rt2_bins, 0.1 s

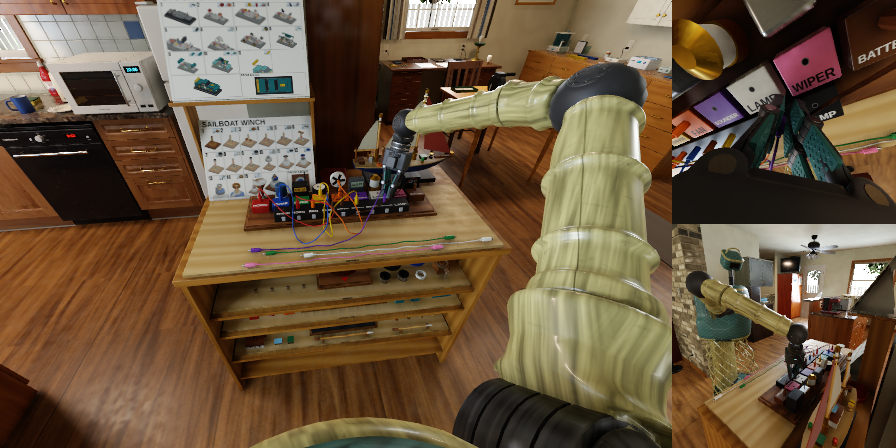R 751 -611 89, -10 24 -96, -92 -39 0, 11. Base. Head -29 39. Camera 125 -43 620, 67 -38 -64, -49 -87 0

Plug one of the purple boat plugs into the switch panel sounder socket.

0 128 128 128 128 128 128 195 128 128 128 128 128
